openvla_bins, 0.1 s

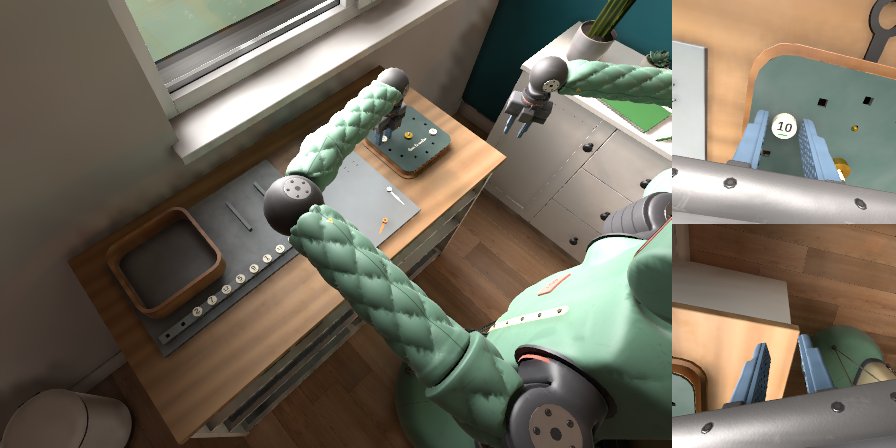R 541 -282 1163, -2 48 88, 92 36 -18, 30. L 150 -272 1208, -1 48 88, 76 -57 32, 33. Base. Camera 968, 1 -48 -88

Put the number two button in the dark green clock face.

128 128 128 128 128 128 70 128 125 120 128 128 128 76 128 128 128
